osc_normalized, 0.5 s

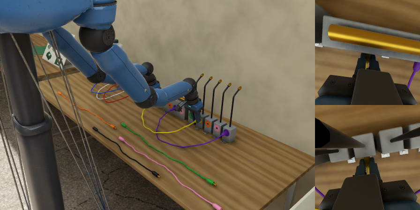R 670 -126 61, 33 0 -94, 0 -100 0, 14. L 668 204 60, 32 0 -95, 0 -100 0, 14. Base. Camera -421 -1090 822, 59 69 -43, 76 -65 0

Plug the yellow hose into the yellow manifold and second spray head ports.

[-0.142, 0.001, -0.013, 0.002, 0.043, 0.001, 1.00, -0.152, 0.003, -0.012, 0.000, 0.040, -0.010, 1.00, 0.021, 0.000, -0.002]
